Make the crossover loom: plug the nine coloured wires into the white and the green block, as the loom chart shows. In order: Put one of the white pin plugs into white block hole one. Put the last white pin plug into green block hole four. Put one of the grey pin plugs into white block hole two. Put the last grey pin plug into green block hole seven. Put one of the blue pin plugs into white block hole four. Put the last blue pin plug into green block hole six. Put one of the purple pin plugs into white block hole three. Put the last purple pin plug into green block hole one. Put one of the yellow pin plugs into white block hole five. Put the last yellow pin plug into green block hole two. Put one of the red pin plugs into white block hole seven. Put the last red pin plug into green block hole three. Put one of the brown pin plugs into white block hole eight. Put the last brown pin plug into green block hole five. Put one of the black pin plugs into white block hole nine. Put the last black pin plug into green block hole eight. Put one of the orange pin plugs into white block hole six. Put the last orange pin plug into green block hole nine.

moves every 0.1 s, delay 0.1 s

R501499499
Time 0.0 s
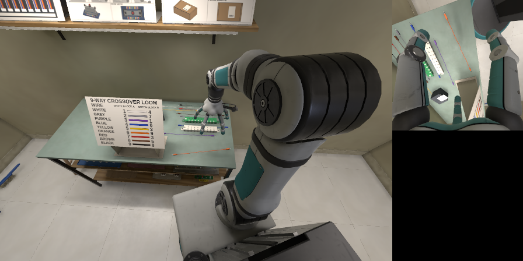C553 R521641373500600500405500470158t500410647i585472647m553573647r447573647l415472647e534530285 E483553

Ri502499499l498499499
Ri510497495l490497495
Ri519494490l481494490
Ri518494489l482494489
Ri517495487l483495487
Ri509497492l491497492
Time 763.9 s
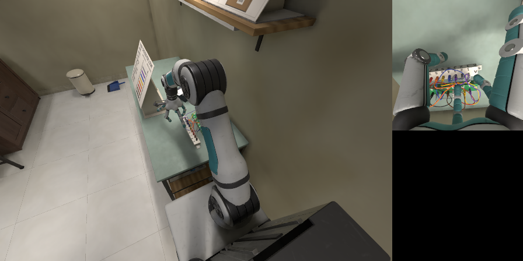C551 R467664410499600500561500579074t500455647i613463629m527537647r474536647l388463629e505551330 E475551

R505488502500502500500t500502498m499498499r501498498
R510476504500504500500t500506494m497495495r503495494
R518472507500507500500t500509491m495493491r505493491
R525477510500510500500t500510488m494492488r506492488
R532486515500512500500t500510492m494492491r506492492
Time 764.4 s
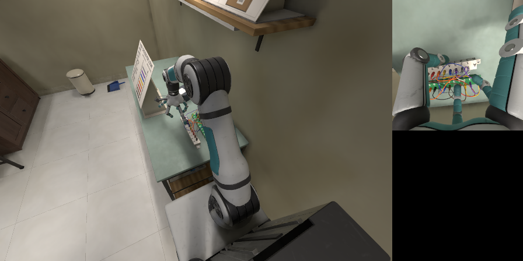C551 R472654413499600500568500573058t500463639i613463629m522530640r478530639l388463629e510548328 E475551

R537494518500513500500t500509496m494492495r506492496
R540499519500513500500t500506499m494492498r506492499
R540501519500514500500m496495499r504495499
R539501519500514500500t500502499m497496499r503496499
R537503518500513499500t500504500m498497500
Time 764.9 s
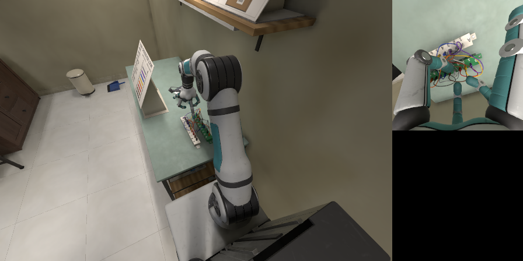C551 R492652423499600500584501554033t500474633i613463629m514519633r486519633l388463629e517551333 E475551

R530509514501510499500t500503499m500500499r501499499
R521516509501507500500t500504499i496502504m499499499r501499499l502501502
R511521504500504500500t500502500i500501500m499499500r500499500l499500500
R504523501t500501500i500501500m499499500r501499500l500500501
R501521500t500500501i502499498m500500501r500500501l499500500
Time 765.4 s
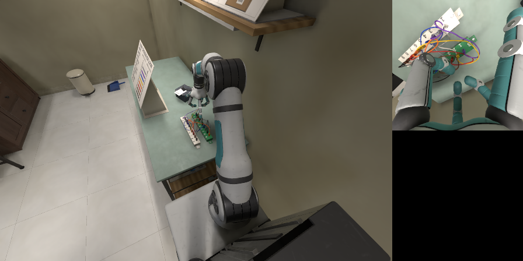C551 R504661429499600499591501541026t500479632i611464631m513517632r487517632l387463629e520555339 E475551

R500517499
R500510499
hold
hold
hold
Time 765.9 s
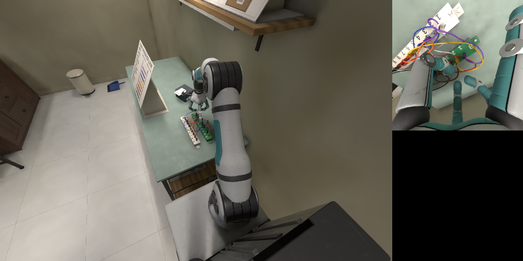C551 R504667429500600500591500541026t500479633i613463629m513517633r487517633l388464630e519557340 E475551

R500506499500504500500
R500514499500508500500t500502499i498501502m499498499r501498499l500500499
R500516499500508500500t500502500i500501500m499499500r501499500l499499499
R500514499501506500500t500501499r501499499l498499498
R500511499501504500500t500502499i497501503m499499499r501498499l499500499
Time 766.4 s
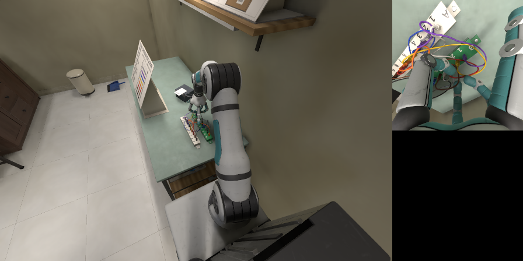C551 R504674429500600500595500531024t500480632i612464630m512516632r488516632l389464631e519559342 E475551

R501510499t500501500i501499499m499500500r500499500l498500498
R501509499t500502499i498500502m499499499r501499499l500501500
R500508499i496501503l501500501
R500504499t500500501i501500499m500499500r500500501l497499497
Rt500500501i502499498m500499500r500500501
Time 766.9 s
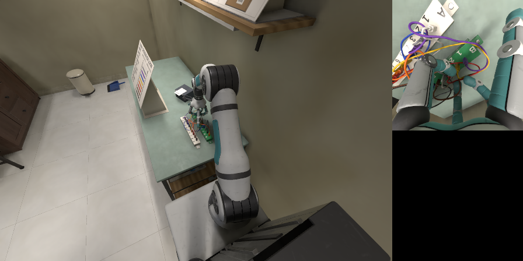C551 R504679429500600500596500529021t500482632i609465632m512516632r489515631l391465633e519561344 E475551

Rt500501500i499500501l499499499
Rt500499500i502499498m499499500r500500501l496499496
hold
Rm499498500
Rt500501500i501500499r500499500l497499497
Rt500505500m497496500r502496500
Rm497496500
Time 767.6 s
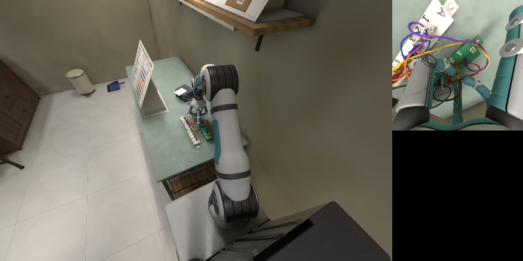C551 R504679429500600500596500529020t500482632i613463629m511514632r490515632l390465632e519561344 E475551

Rt500505500m497496500r503496500
Rt500505500m497496500r503496500
Rt500505500m497496499r503496500l498499498
Rt500505500m496496499r503496500
Rt500505500m496495499r504496499
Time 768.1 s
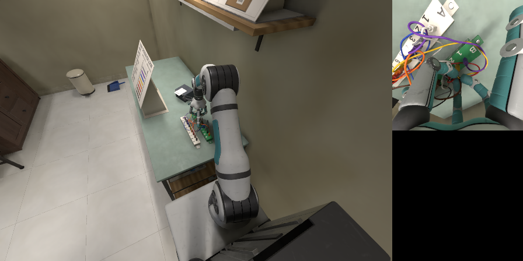C551 R504679429500600500596500529007t500490633i613463629m508510634r492509633l389464631e519561344 E475551

Rt500505500m495495499r505495500
Rt500502499m497498498r503498498
Rt500504497i496501503m496496496r504496496l501500500
Ri495502505m495495495l502501502
Ri495501504l503501502
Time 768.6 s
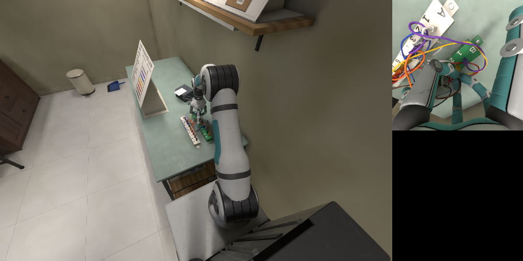C551 R504678429500600500596500529004t500492634i611464631m507509635r493508634l391465632e519561344 E475551

Ri495502504l501500501
Ri495502504
R501501499t500506496i496501503m495495495r506496496l503501502
R501503499t500511491m492490491r509491491l501500501
R501506499t500517485i495501503m489486485r512486486l502501502
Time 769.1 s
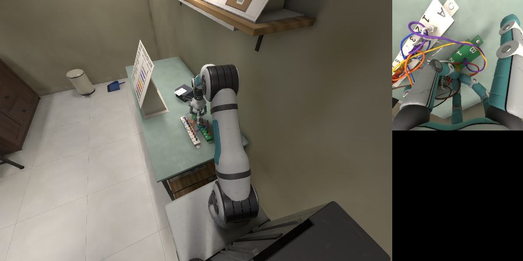C551 R504679429500600500596500529002t500493633i604466636m507508634r492507634l394466635e519561344 E475551

R500508499t500519482i494502504m487484482r514485483l505502504
R500509499i494502504l505502504
R501510499i493502504l504501503
R501511499i493502504l503501502
Ri493502504
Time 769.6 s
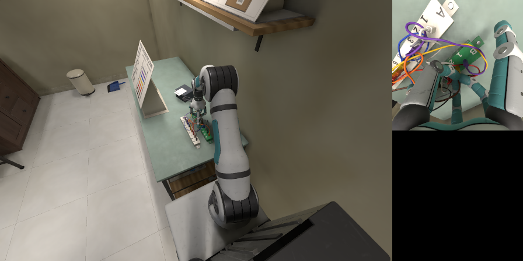C551 R504680430500600501596500529000t500495632i595469642m505506633r493506632l398467639e518563346 E475551

hold
Rl503501502
Rl503501502
Ri499501500
hold
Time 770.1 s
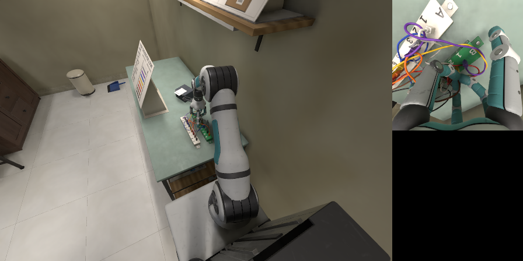C551 R504680430500600501596500529000t500495632i590471645m505506633r493506632l402468641e518563346 E475551

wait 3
R502508497t500514488i502499499m490488488r512489489l499500499
R502505497t500498502i510496495m501503502r501503503l493498495
R502502498t500474512i519494488m515522512r487523513l487496490
R501500498t500466514m520529513r481531514l486495489
R501499498t500461512i512496491m521532512r482529510
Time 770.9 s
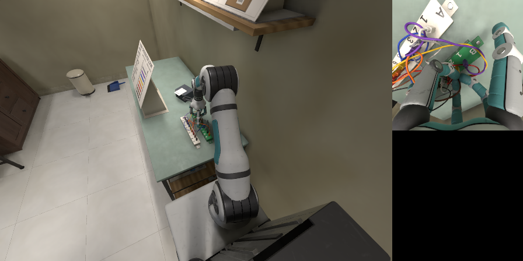C551 R504680430500600500596500529024t500481639i602467638m512515639r487517641l394466635e518562345 E475551

R501496499t500481504i508497494r490514503
R501495499t500494501m509513502r497504501
R501495499i503499498
R501496499m502503500
R501496500m500499500
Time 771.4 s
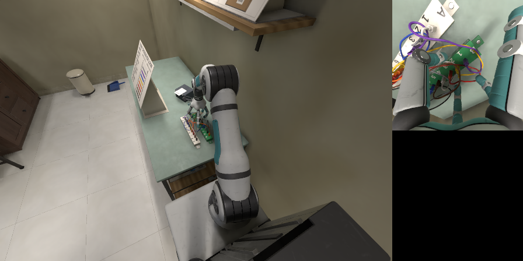C551 R504679429500600500596500529079t500455647i613463629m531543647r474536647l388463630e519561344 E475551

R500496500m499498500
R500496499m497495500
R501496499m496495499
R501496499
hold
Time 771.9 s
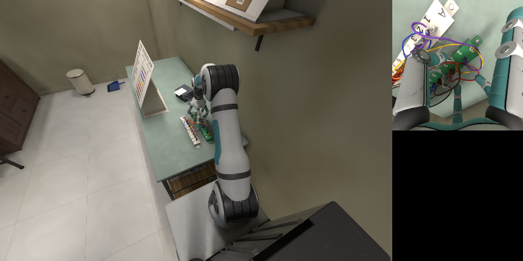C551 R504677429500600500596500529075t500455647i611464631m528538647r474536647l388463630e519561343 E475551

hold
hold
R500496500
R500492499
R501491499
R501492499
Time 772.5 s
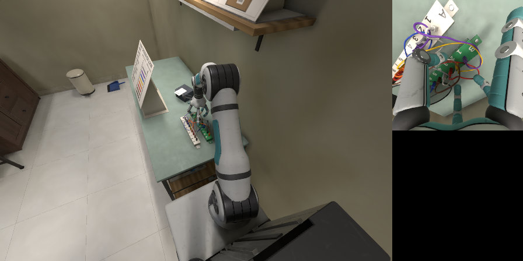C551 R504675429500600501596500529074t500455647i611464631m527537646r474536647l388463630e519559342 E475551

R501492500
R500491500
R499491499
R498490499
R496490500
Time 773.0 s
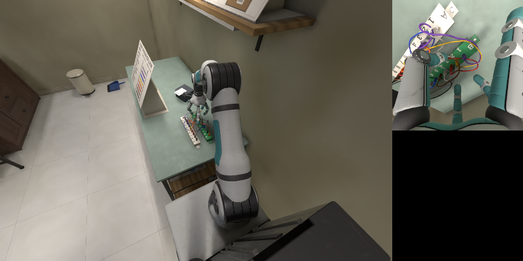C551 R504670429500600500596500529074t500455647i611464631m527537646r474536647l388463630e519558341 E475551

R494490501
R494491501
R494492501
R496495501
hold
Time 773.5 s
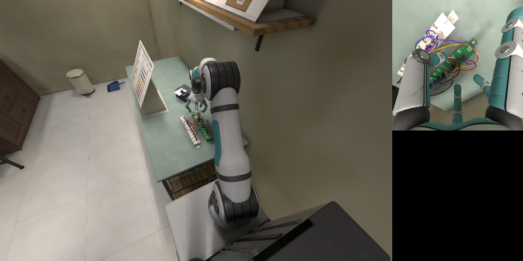C551 R500666430500600501596500529074t500455647i611464631m527537646r474536647l388463630e518557340 E475551

hold
hold
R499490497500498500500
R496479495500497500500
R493475494500496500500
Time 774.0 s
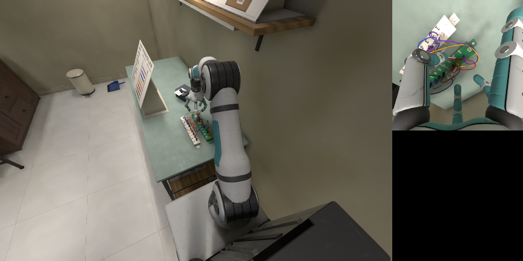C551 R499661429500600500595500532074t500455647i611464631m527537646r474536647l388463630e518556338 E475551

R490476492500494500500
R483481489500490500500
R475486484500486500500
R469492481500484500500
R466497479500482500500
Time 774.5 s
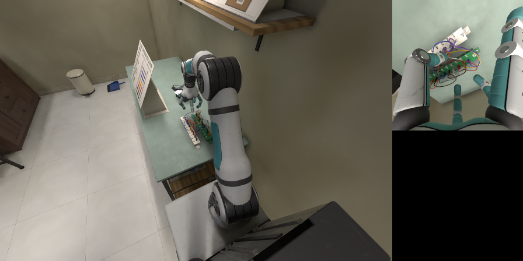C551 R488653422500600501586500551074t500455647i611464631m527537646r474536647l388463630e514550332 E475551

R464499479499481500500
R466500479499482501500
R472505483500485501500
R478511486500488500500
R485516490500492500500
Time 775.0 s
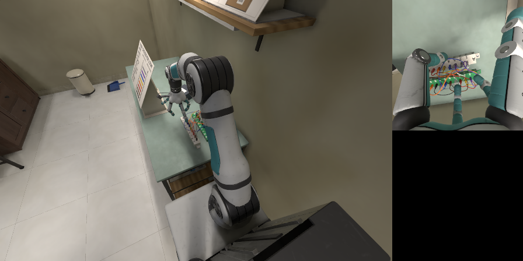C551 R471655413500600500566500575074t500455647i611464631m527537646r474536647l388463630e508549328 E475551

R491519492500495501500
R495519494500497501500
R497516496
R499508498500499500500
R500502499
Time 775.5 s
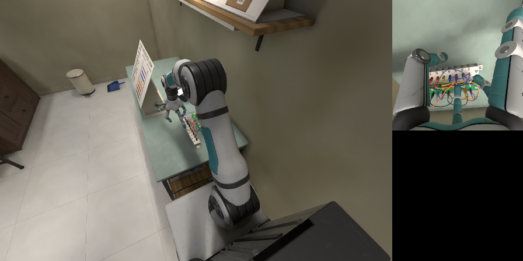C551 R467664410500600500561500579074t500455647i611464631m527537646r474536647l388463630e505551330 E475551

hold
hold
hold
R506498488
R510498475
R512497468
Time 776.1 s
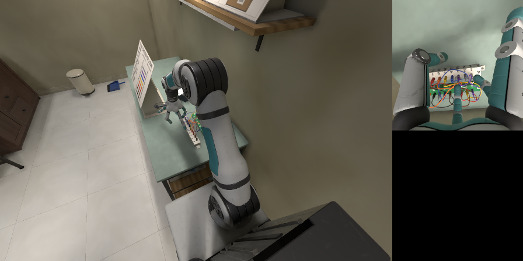C551 R469664404500600500561500579074t500455647i611464631m527537646r474536647l388463630e507548326 E475551

R512497467
R511498473
R508499480
R505499489
hold
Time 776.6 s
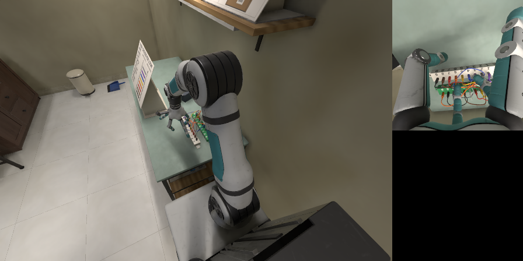C551 R473664392500600501561500579074t500455647i611464631m527537646r474536647l388463630e510542318 E475551

hold
hold
R498489494
R495478489
R493469485
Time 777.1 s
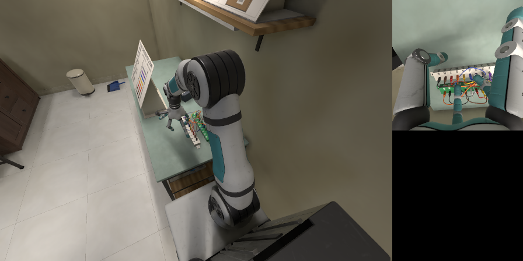C551 R472659390500600500561500579074t500455647i611464631m527537646r474536647l388463630e511540314 E475551

R492465483
R492464482
R492466482
R493468482
R494471483
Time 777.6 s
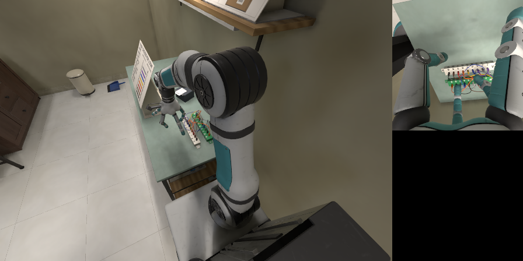C551 R467640380500600501561500579074t500455647i611464631m527537646r474536647l388463630e515534301 E475551

R496473483
R497474483
R497478485
R498483489
R500491494
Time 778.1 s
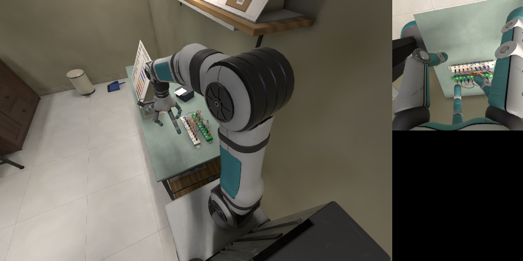C551 R464628372500600501561500579074t500455647i611464631m527537646r474536647l388463630e519531293 E475551

hold
hold
R501499500
hold
hold
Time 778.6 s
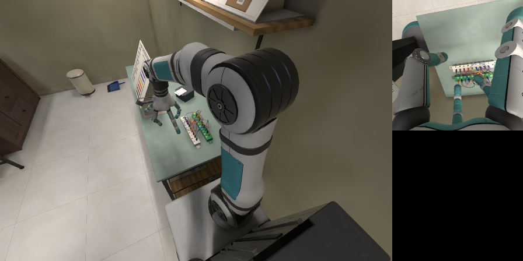C551 R464627372500600500561500579074t500455647i611464631m527537646r474536647l388463630e519531293 E475551

hold
hold
hold
hold
hold
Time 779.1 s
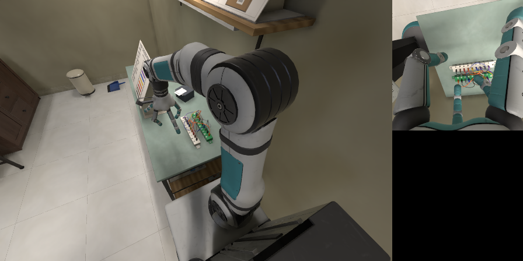C551 R464627372500600500561500579074t500455647i611464631m527537646r474536647l388463630e519531293 E475551

done
